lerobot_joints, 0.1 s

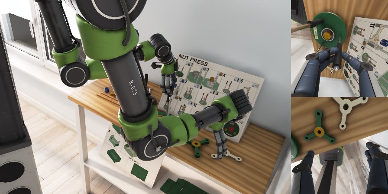R joints 0 12 83 40 -98 88, 531 -147 99, 0 0 -100, 13 -99 0, 126, tips 0 -75 146, 12 74 147, -12 74 147. L joints -9 5 102 -13 -70 -141, 558 141 162, 4 -20 -98, 91 42 -5, 6, tips 0 12 145, 12 -11 145, -12 -12 146. Torso joints 771. Base. Camera -89 -629 770, 47 70 -55, 85 -52 7
{"right_j1.pos": -0.4, "right_j2.pos": 11.7, "right_j3.pos": 82.9, "right_j4.pos": 40.3, "right_j5.pos": -97.9, "right_j6.pos": 87.6, "right_grip.pos": 100, "right_thumb_x.pos": 0.0, "right_thumb_y.pos": -74.9, "right_thumb_z.pos": 145.6, "right_index_x.pos": 11.5, "right_index_y.pos": 73.7, "right_index_z.pos": 146.7, "right_middle_x.pos": -11.5, "right_middle_y.pos": 73.7, "right_middle_z.pos": 146.7, "left_j1.pos": -9.1, "left_j2.pos": 4.8, "left_j3.pos": 101.9, "left_j4.pos": -12.9, "left_j5.pos": -70.1, "left_j6.pos": -141.2, "left_grip.pos": 5, "left_thumb_x.pos": 0.0, "left_thumb_y.pos": 11.6, "left_thumb_z.pos": 145.2, "left_index_x.pos": 11.5, "left_index_y.pos": -11.3, "left_index_z.pos": 145.3, "left_middle_x.pos": -11.5, "left_middle_y.pos": -11.7, "left_middle_z.pos": 146.1, "t1.pos": 770.8, "forward.pos": 0.0, "left.pos": 0.0, "turn_left.pos": 0.0}

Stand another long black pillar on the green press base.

{"right_j1.pos": -0.4, "right_j2.pos": 11.8, "right_j3.pos": 82.8, "right_j4.pos": 40.3, "right_j5.pos": -97.9, "right_j6.pos": 87.6, "right_grip.pos": 100, "right_thumb_x.pos": 0.0, "right_thumb_y.pos": -74.8, "right_thumb_z.pos": 145.6, "right_index_x.pos": 11.5, "right_index_y.pos": 73.6, "right_index_z.pos": 146.8, "right_middle_x.pos": -11.5, "right_middle_y.pos": 73.6, "right_middle_z.pos": 146.8, "left_j1.pos": -5.4, "left_j2.pos": 1.5, "left_j3.pos": 101.0, "left_j4.pos": -5.6, "left_j5.pos": -61.3, "left_j6.pos": -141.1, "left_grip.pos": 0, "left_thumb_x.pos": 0.0, "left_thumb_y.pos": 2.1, "left_thumb_z.pos": 141.7, "left_index_x.pos": 11.5, "left_index_y.pos": -4.9, "left_index_z.pos": 142.9, "left_middle_x.pos": -11.5, "left_middle_y.pos": 0.1, "left_middle_z.pos": 141.0, "t1.pos": 770.8, "forward.pos": 0.0, "left.pos": -0.1, "turn_left.pos": 0.0}
